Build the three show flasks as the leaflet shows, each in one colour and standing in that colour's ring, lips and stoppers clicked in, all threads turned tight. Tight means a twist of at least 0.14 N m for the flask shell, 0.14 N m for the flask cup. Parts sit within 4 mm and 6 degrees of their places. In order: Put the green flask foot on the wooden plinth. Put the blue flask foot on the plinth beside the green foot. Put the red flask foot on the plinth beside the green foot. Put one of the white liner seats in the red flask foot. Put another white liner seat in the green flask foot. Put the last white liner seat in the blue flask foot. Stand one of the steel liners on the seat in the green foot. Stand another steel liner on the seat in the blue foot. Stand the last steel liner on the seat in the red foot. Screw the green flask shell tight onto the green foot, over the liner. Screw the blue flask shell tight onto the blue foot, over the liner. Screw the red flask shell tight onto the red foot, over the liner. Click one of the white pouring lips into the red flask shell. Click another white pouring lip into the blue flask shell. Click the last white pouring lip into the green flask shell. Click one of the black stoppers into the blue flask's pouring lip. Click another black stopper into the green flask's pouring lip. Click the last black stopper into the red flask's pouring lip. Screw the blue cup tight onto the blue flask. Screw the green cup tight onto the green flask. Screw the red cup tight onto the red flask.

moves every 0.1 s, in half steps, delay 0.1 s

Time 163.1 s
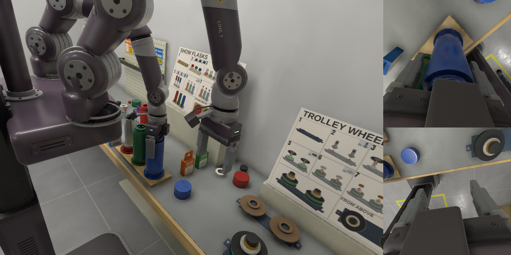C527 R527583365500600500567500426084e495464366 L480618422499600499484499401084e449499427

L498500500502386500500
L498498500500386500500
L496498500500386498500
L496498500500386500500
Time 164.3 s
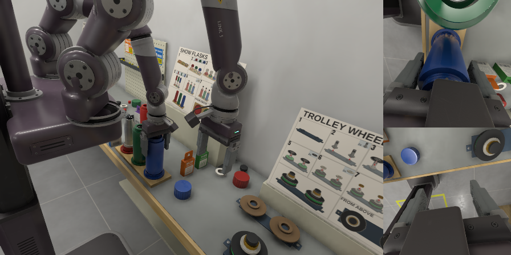C527 R527583365500600500567500426084e495464366 L480618422500600500572500570084e449498427

L498498500500432498500
L498498500500474498500
hold
hold
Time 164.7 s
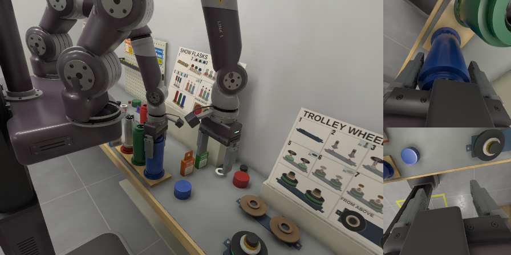C527 R527584365500600500567501426084e495464366 L480618422501600500538500593084e449498427

L498498498500502500473
L496498496
L494498496500508500500
L494498496500546500500
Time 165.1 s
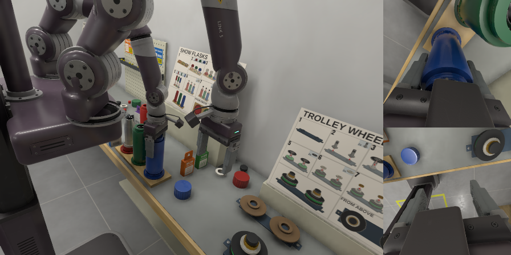C527 R527584365500600500567501426084e495464366 L480618421500600500539499592070e449498427

L496502498498588500500
L498506500498610500500
L496510500500614500500
L496510502500614500500
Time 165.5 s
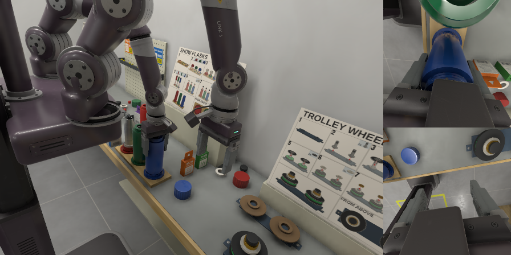C527 R527583364500600500567500426084e495464366 L480618421501600500586499551070e449498426

L498508502500614502500
L498508502500614502500
L498508502500614502500
L498508502500614500500
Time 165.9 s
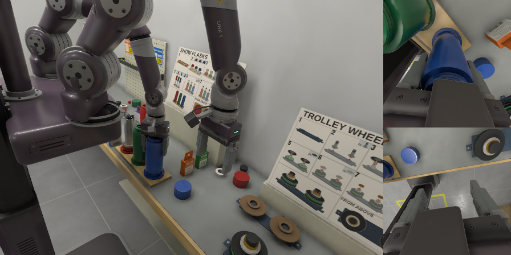C527 R527584364500600500567500426084e496464366 L480618421501600500596499471070e449498426

L498508502500614500500
L498508502500614500500
L498508502500614500500
L498508502502614500500
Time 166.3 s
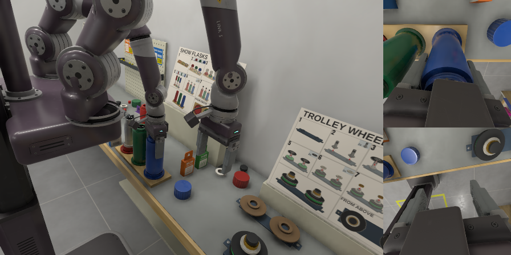C527 R527583365500600500567500426084e496464366 L479619421501600499543499410070e450498426

L500508502502614500500
L498508502502614500500
L498508502500614500500
L500506500500614500500
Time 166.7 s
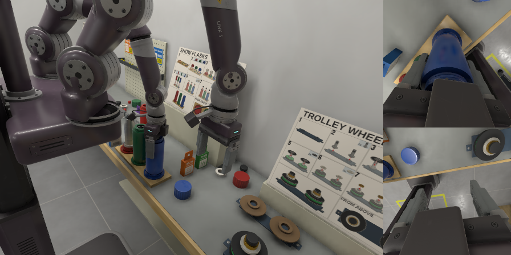C527 R527583365500600500567500426084e496464366 L479619421500600499462499407070e450499427

L498506500502614500500
L498506500502614498500
L498508500500614498500
L498508500500614498500
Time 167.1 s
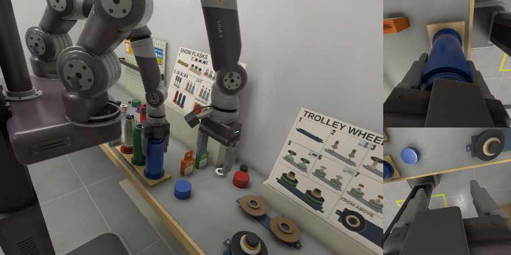C527 R527583365500600500567500426084e496464366 L480619421500600500406500466070e450499426

L498508500500614498500
L498506500500616498500
L498508500500616498500
L498508500500614498500
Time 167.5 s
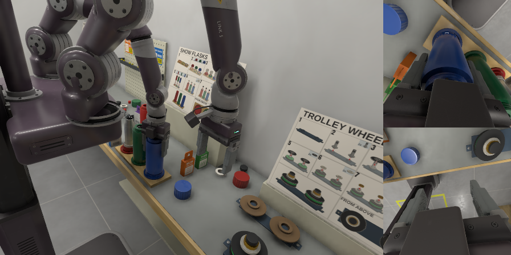C527 R527584365500600500567500426084e496464366 L480619421500600500412500547070e450499426

L498506500500614498500
L496508500498614498500
L496508500498606498500
L496508500498568498500
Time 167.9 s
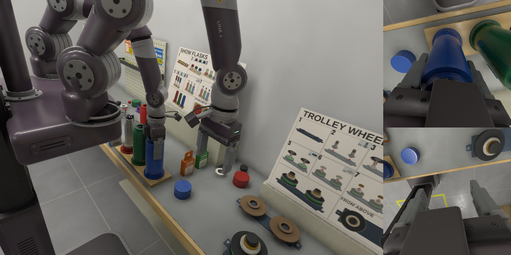C527 R527583365500600500567500426084e495464366 L480619421500600500474500597070e450499426

L496506500500526500500
hold
hold
L496500500498500500514
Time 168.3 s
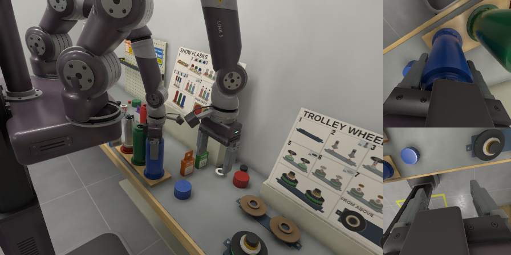C527 R527584364500600500567501426084e495464366 L480619421500600501495499600070e450499426

L496500502498492498500
L496500502498452498500
L496500500498410500500
L498500500500388500500
